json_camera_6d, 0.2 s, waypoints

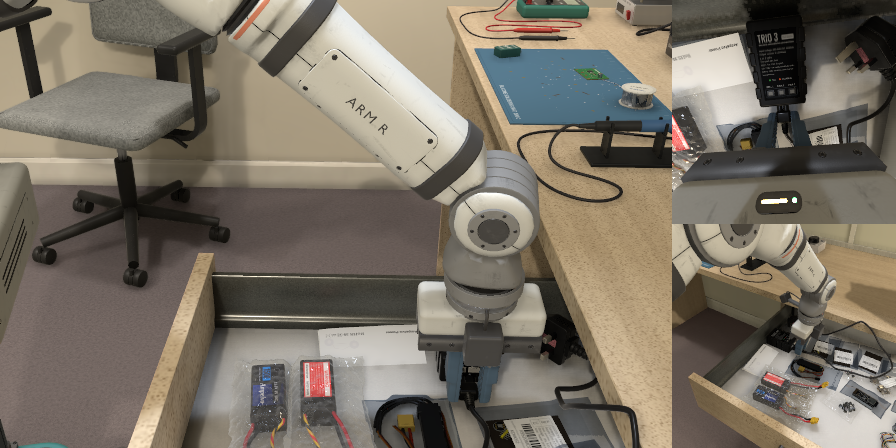R 133 163 744, 1 81 59, 100 2 -4, 20. Camera 522, 0 -87 -49
{"arm": {"position": [0.133, 0.163, 0.744], "rotation": [0.044, -0.593, 0.804, 0.999, 0.016, -0.043], "gripper": 0.020}}

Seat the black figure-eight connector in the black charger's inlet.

{"arm": {"position": [0.133, 0.155, 0.759], "rotation": [0.049, -0.618, 0.785, 0.999, 0.020, -0.046], "gripper": 0.000}}
